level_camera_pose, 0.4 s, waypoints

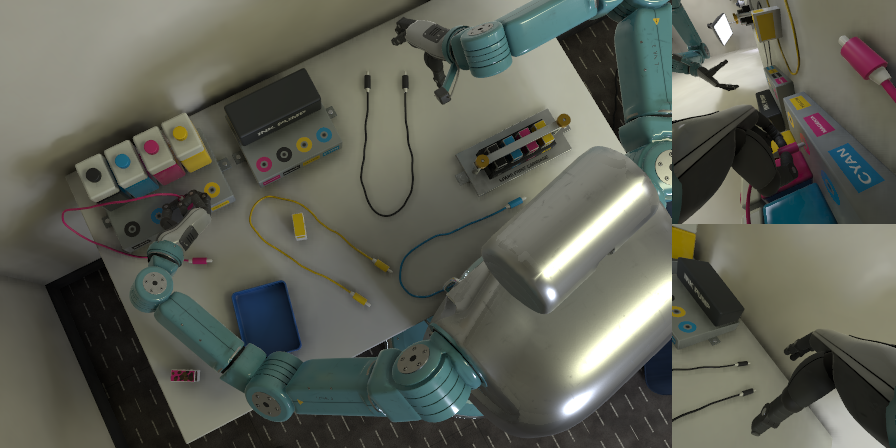R 149 1215 534, 0 100 0, -66 0 75, 96, tips 15 -12 123, 21 106 124, 4 106 125. L -307 1334 308, -39 49 78, -89 3 -46, 1, tips 18 -35 106, 19 -58 108, 6 -45 63. Base. Camera 1407, 0 98 18, 100 0 0
R537804384500600500434500575096t500500500i500500500m500500500 L423833327461549578411503454001t500500500i500500500m500500500 B500500500

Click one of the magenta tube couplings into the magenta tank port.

L423835326461549578411503454000t502483490i504518486
